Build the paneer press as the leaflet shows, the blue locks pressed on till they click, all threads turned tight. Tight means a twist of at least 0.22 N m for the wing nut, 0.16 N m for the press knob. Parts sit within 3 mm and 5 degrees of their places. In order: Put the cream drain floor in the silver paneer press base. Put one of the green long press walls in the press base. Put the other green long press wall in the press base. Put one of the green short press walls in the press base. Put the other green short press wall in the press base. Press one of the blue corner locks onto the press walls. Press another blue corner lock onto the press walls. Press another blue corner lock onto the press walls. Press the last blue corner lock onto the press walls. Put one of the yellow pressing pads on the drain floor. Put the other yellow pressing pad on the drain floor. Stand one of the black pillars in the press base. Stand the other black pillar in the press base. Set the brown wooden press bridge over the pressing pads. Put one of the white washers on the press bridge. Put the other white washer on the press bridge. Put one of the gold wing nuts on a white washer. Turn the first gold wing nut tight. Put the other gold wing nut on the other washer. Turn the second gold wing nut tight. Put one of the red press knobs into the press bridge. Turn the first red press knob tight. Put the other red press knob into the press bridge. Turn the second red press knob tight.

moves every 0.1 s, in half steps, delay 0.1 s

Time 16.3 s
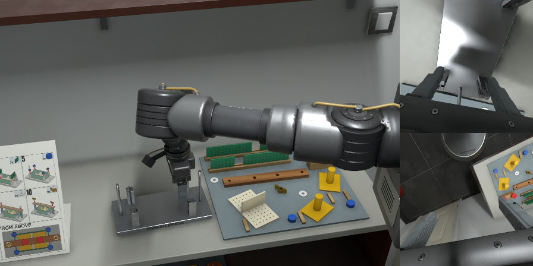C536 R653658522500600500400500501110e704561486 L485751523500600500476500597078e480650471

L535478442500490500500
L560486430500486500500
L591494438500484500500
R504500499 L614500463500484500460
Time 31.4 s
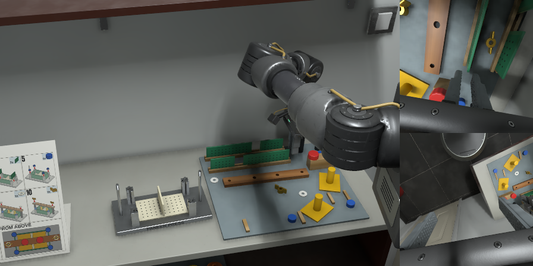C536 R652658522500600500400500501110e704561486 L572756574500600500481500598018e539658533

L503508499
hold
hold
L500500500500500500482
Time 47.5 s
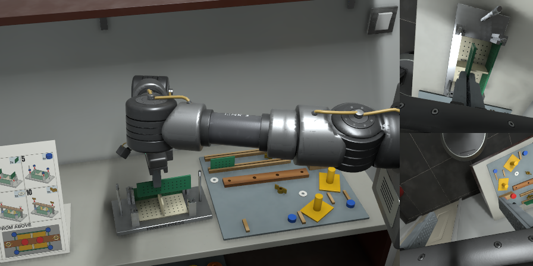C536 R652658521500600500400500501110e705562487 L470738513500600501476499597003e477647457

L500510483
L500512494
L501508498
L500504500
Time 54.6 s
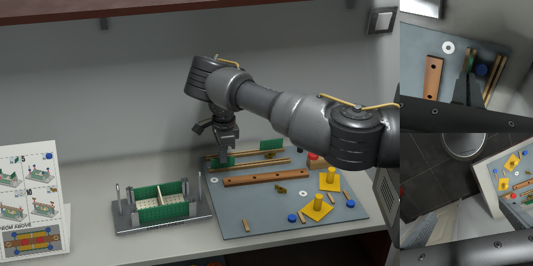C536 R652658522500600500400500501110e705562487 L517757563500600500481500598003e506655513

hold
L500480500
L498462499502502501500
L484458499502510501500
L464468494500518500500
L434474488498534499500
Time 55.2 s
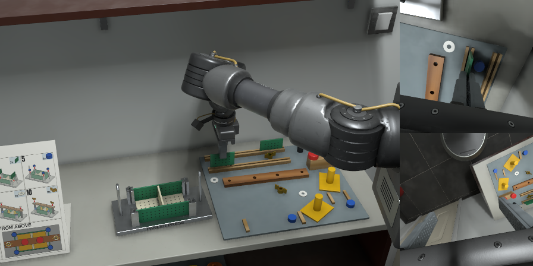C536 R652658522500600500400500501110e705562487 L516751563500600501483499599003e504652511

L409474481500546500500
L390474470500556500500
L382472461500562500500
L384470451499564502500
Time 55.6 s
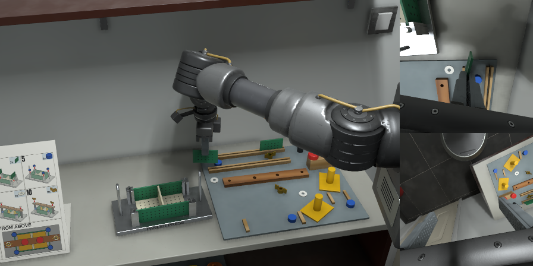C536 R652658522500600500400500501110e705562487 L498746559500600500515500599003e497647503

L387468442499566502500e460488444
L393470431499566502500e455490436
L398472422500566500500e457494428
L405480412500566500500e459494422
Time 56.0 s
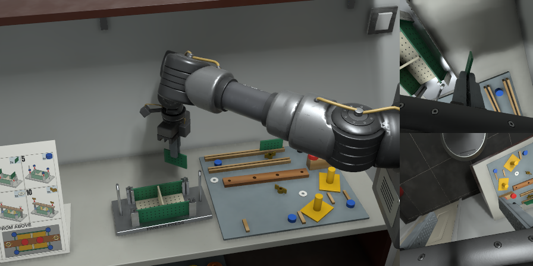C536 R652658522500600500400500501110e705562487 L479741549500600500550500586003e491645495

L413486404500566500500e459502416
L421492397499568502500e461500410
L432492398499564502500
L447496408500556500500
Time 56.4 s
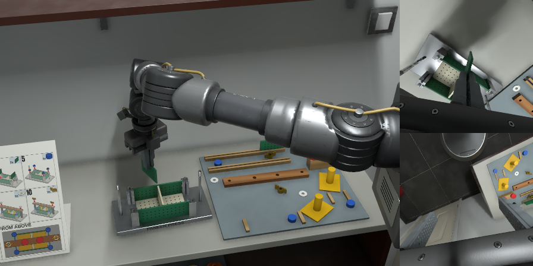C536 R652658522500600500400500501110e705562487 L462738532500600500582500557003e483645479

L460500420500546500500
L477504445500532500500
L486506466498520499500
L493508485498510499500
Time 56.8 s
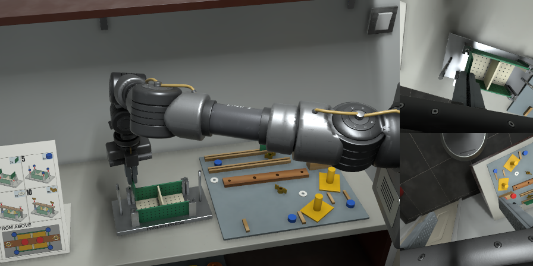C536 R652658521500600500400500501110e705561487 L453738516500600501596500529003e479645465

L498510495
L500508500
hold
hold
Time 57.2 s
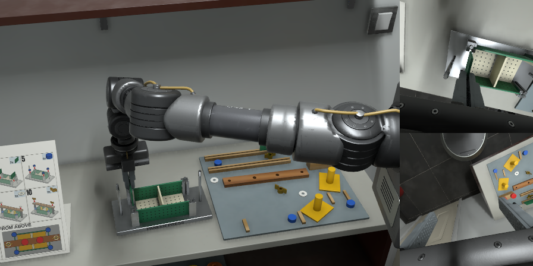C536 R652658522500600500400500501110e705561487 L452739515500600500597500525003e478646465

hold
hold
L502506501
L501514503
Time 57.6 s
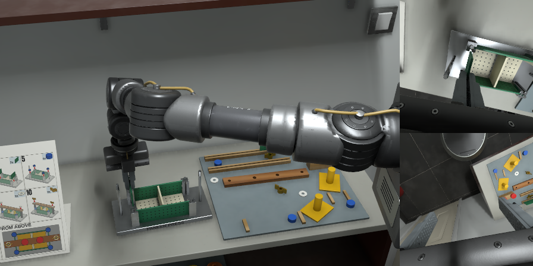C536 R652658521500600500400500501110e705561487 L452739514500600500597500525003e478646465

L502518501
L500516500
L500510500
hold
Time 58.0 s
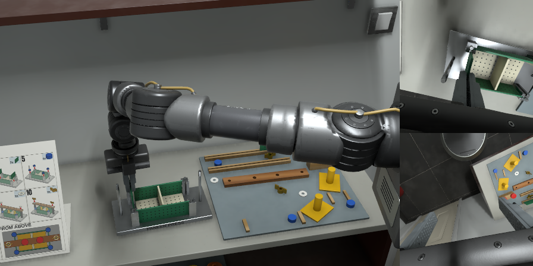C536 R652658522500600500400500501110e705561487 L452742515500600500597500525003e479647466

hold
hold
hold
L500508500
L500518500
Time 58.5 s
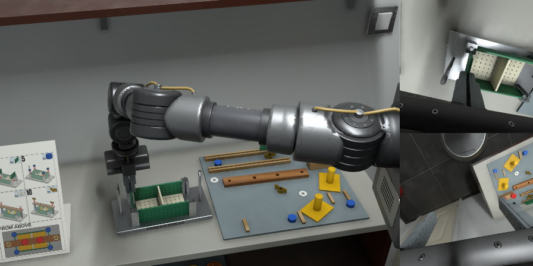C536 R652658522500600500400500501110e705561487 L452743515500600500597500525003e479647466

L500532500
L500542500e504522512
L500546500
L501540498
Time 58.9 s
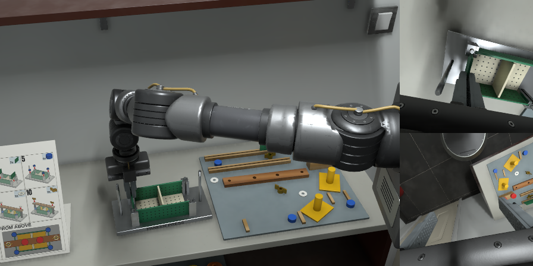C536 R652658522500600500400500501110e705562487 L452751515500600500597500525003e479650469

L500528500502502501500
L500518500
hold
hold
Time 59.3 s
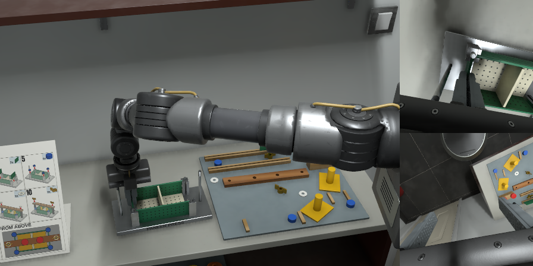C536 R652658521500600500400500501110e705562487 L452755515500600500597500524003e480652470

hold
hold
L500502500500498500511
hold
L500502500500500500500
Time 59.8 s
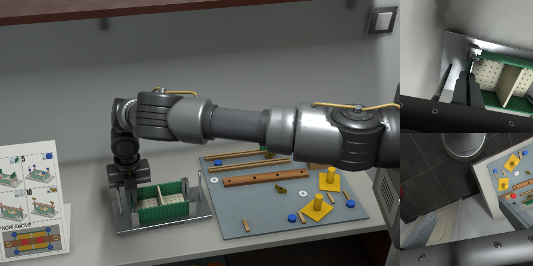C536 R652658521500600500400500501110e705562487 L452755515500600500597500525003e480652470

hold
hold
hold
L501482498
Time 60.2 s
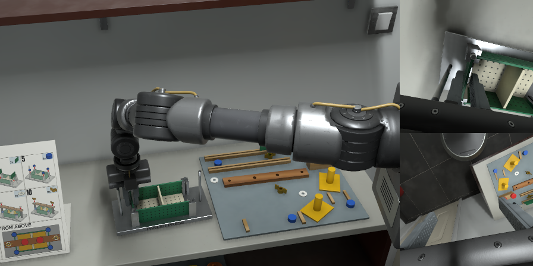C536 R652658522500600500400500501110e705562487 L452755515500600500597500524014e480652470

L501450498
L501426498
L502420501
L509436505500496500500
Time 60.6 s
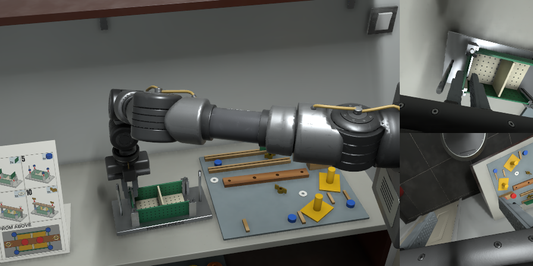C536 R652658522500600500400500501110e705562487 L452746515500600500597500524014e479649467

L523462514500492500500
L545486530498482499500
L570498549498472499500
L590502563498462499500
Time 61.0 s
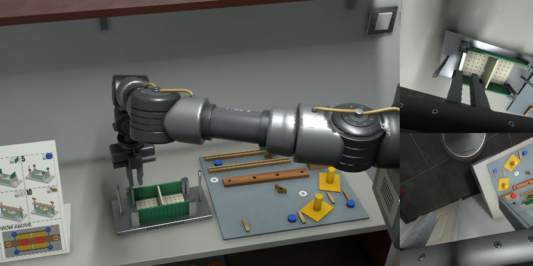C536 R652658521500600500400500501110e705562487 L458739518500600500595500532014e478647465

L603504569500458500500
L610506574500456500500
L612508575500454500500e527496569
L612512575500454500500
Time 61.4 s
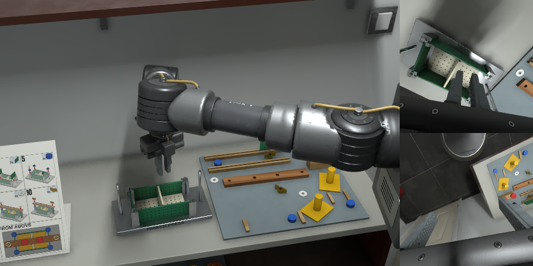C536 R652658521500600500400500501110e704562487 L477740532500600500583500556014e481647474

L609512576501454498500
L609514576501454498500
L611514576501452498500
L610514574500454500504
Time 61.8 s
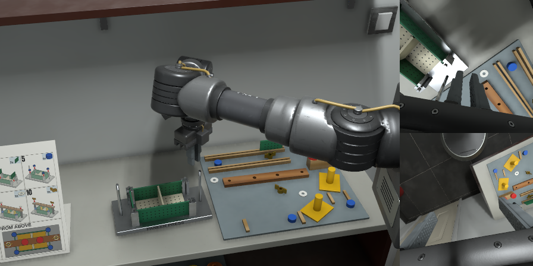C536 R652658522500600500400500501110e704562487 L498742546500600500562500578014e488648489

L610514574502454501500
L612514575502454501500e569512589
L610514574500452500500e577514588
L611514576500454500500
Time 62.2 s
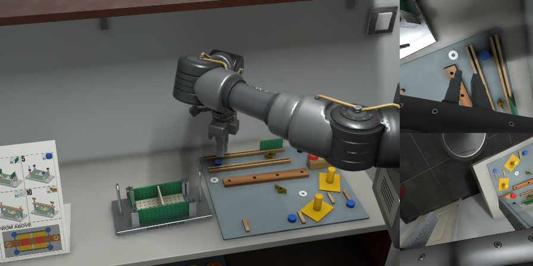C536 R652658522500600500400500501110e704562487 L519745560500600500536500593018e499651506

L612514575500454500500
L612514575500454500500
L610512574500454500500
L601512569503458499500
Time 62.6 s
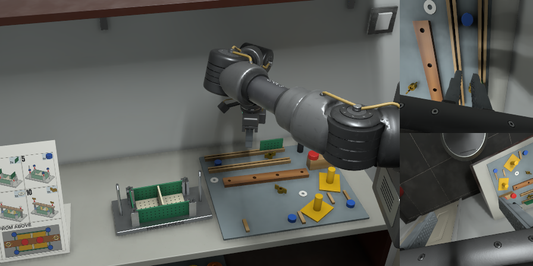C536 R652658522500600500400500501110e704561487 L540748574500600499506501600018e516655521

L585510559502464501500
L562508542502474501500
L541506527500482500500
L522504516
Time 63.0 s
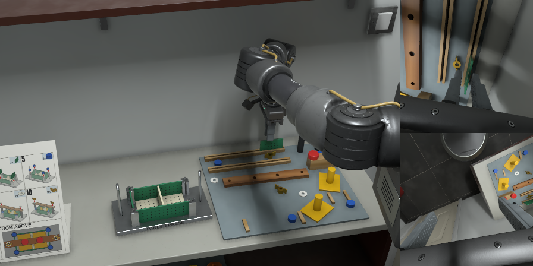C536 R653658522500600500400500501110e704561487 L555750585500600500484500599018e535659531

L510502508
hold
hold
L500516500
L502530501
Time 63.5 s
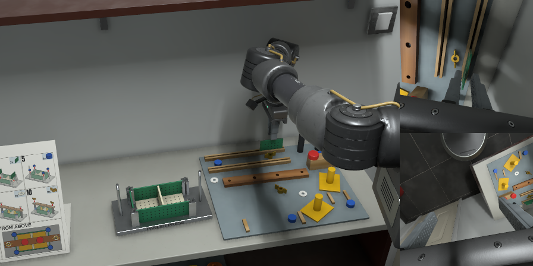C536 R652658522500600500400500501110e704561487 L557750586500600500481500598018e539660533

L502536501
L500528500
hold
hold
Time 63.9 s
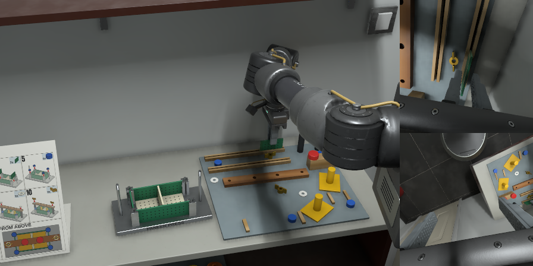C536 R652658522500600500400500501110e704561487 L557756586500600500481500598018e541663533

L500500500
L500500500500498500482
hold
hold
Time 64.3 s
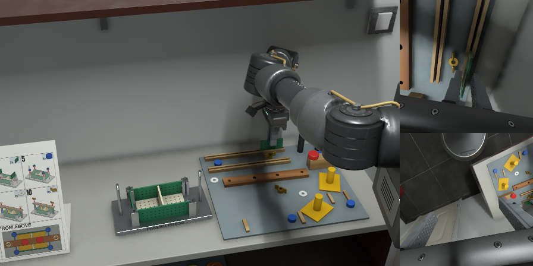C536 R652658521500600500400500501110e704561487 L557757586500600500481500598015e542664533

hold
hold
hold
L500480500
L500464500
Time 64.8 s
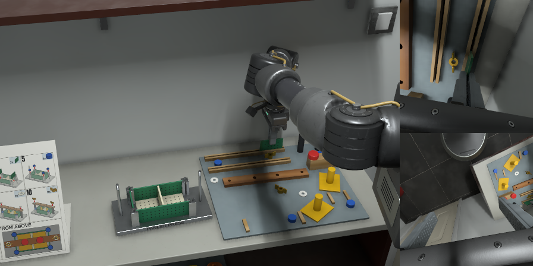C536 R652658522500600500400500501110e704561487 L557757586500600500481500598003e542664533

L500460500
L499470497500502500500
L484478490500508500500e476474496
L464482481500518500500e455464484
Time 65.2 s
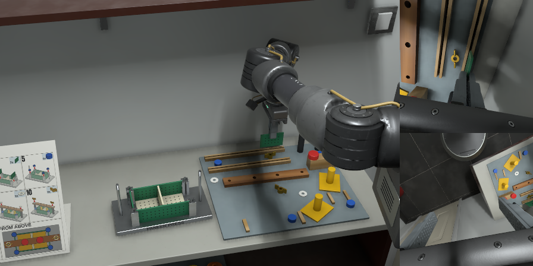C536 R652658521500600500400500501110e704561487 L557750586500600500482500598003e539660533

L434482464500534500500
L407482451500546500500
L386480439500556500500
L377480432500562500500
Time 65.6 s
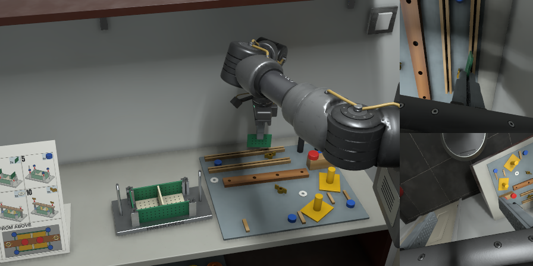C536 R653658522500600500400500501110e705561487 L543747579499600500505500600003e527654528

L375478427498566499500
L377474426498566499500
L381472421498564499500
L385470416500564500500
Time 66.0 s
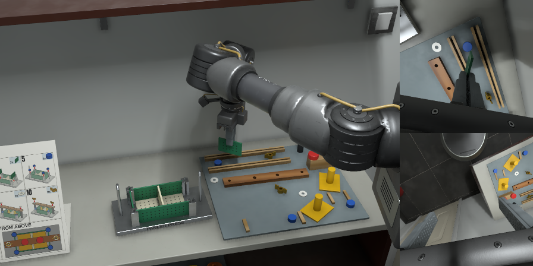C536 R652658522500600500400500501110e705561487 L520742566500600500546500589003e507648514

L390470409500564500500
L395472400500566500500
L409482390500566500500
L424490383499564502500
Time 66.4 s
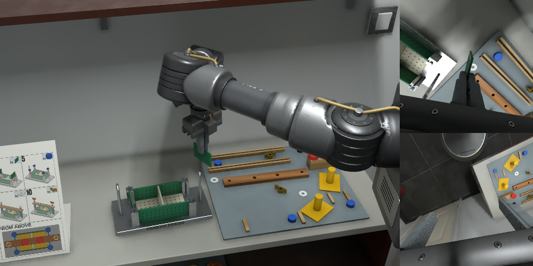C536 R652658522500600500400500501110e705561487 L499737548500600500578499562003e491643496

L454498389499556502500
L478502406500546500500
L496506433498532499500
L502510458498520499500
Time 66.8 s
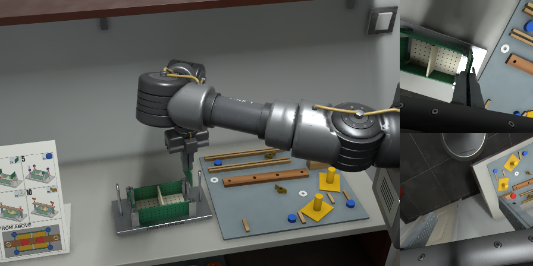C536 R652658521500600500400500501110e705561487 L491737528500600501595500531003e481644475

L504514482
L503516492500504500500
hold
hold
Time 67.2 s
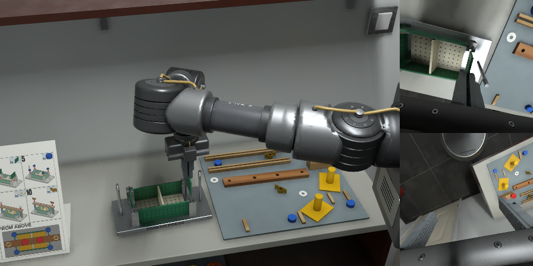C536 R652658522500600500400500501110e705561487 L491739524500600500597500525003e480645470

hold
hold
hold
hold
L499508502
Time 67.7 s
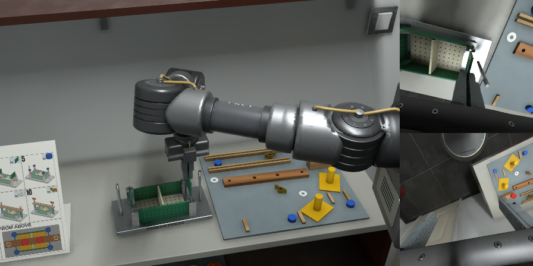C536 R652658522500600500400500501110e705561487 L491739524500600500597500525003e480645470

L499516502
L499520502
L500516500
L502510501
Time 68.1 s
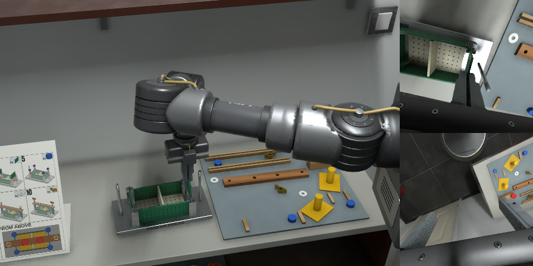C536 R652658522500600500400500501110e705561487 L491742524500600500597500525003e480646471

hold
hold
hold
hold
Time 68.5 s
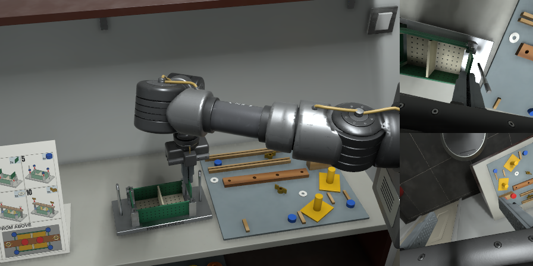C536 R652658521500600500400500501110e704561487 L491743524500600500597500525003e480646472

L499506502
L499516502
L499534502
L499544502
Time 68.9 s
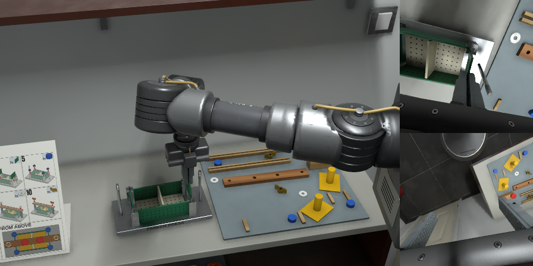C536 R652658521500600500400500501110e704561487 L491745524500600500597500525003e480646472

L499546502
L499540502
L499530502
L499520502
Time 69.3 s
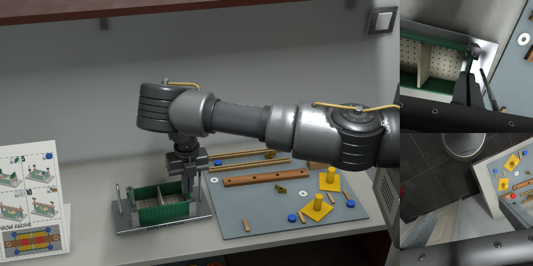C536 R652658521500600500400500501110e705561487 L491753524500600500597500525003e481649475

hold
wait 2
L499502502500500500511
hold
hold
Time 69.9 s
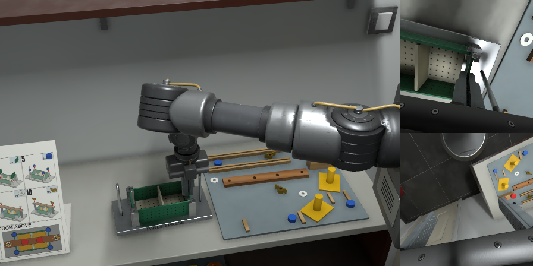C536 R652658521500600500400500501110e704561487 L491755524500600500597500525003e481650475

hold
hold
hold
L503480499
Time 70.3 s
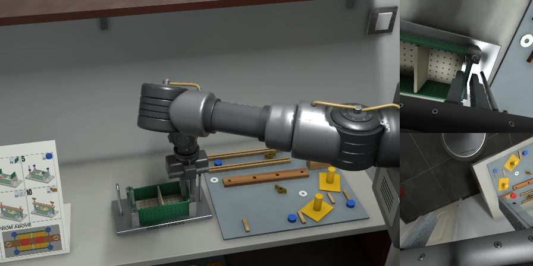C536 R652658522500600500400500501110e705561487 L491755525500600500597500525014e482650476

L503448499
L500424500
L500416500
L499434508
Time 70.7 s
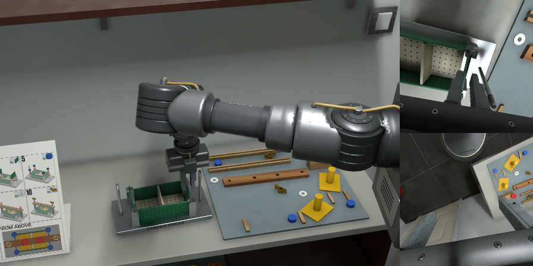C536 R652658522500600500400500501110e704561487 L491745525500600500597500525014e480647471

L495460526
L493492557500502500500
L496514592
L510532618499504502524
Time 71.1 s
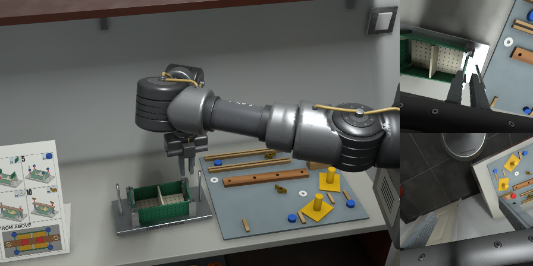C536 R652658521500600500400500501110e704561487 L490738529500600501597500525014e481645474

L531542631499506502500e569512638
L557550628
L580554617502506501500
L589558596
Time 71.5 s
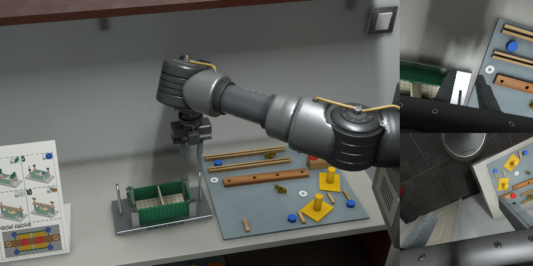C536 R652658522500600500400500501110e704561487 L497747555500600500598500522038e497649504

L584558576502504501500
L566552554500502500500
L545542535500502500500
L525528519
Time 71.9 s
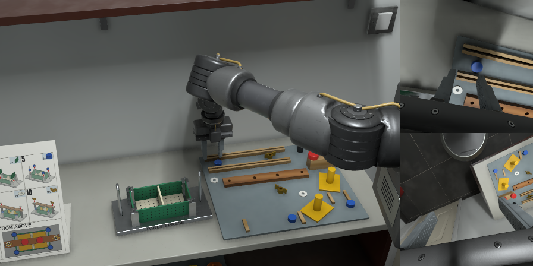C536 R652658522500600500400500501110e704561487 L510756568500600500598500519038e508656515

L511512506
hold
hold
hold
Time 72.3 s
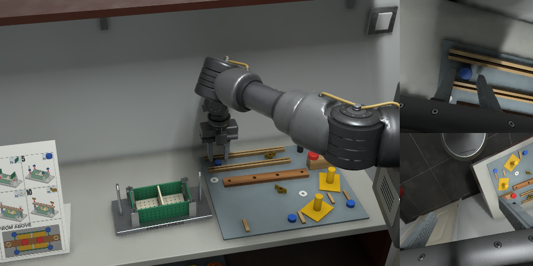C536 R652658522500600500400500501110e704561487 L514760570500600500598500519038e512658517

L500514500
L499526497
L499530497
L501522498
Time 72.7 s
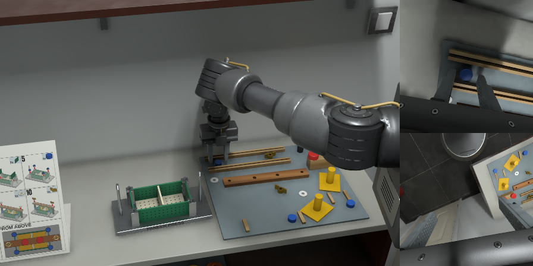C536 R652658522500600500400500501110e704561487 L513762570500600500598500519038e512660518

L501514498
hold
hold
L500498500500500500462
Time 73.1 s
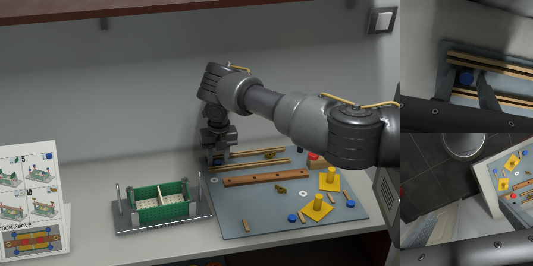C536 R652658522500600500400500501110e705561487 L513765570500600500598500519038e513662518

hold
hold
L500500500
hold
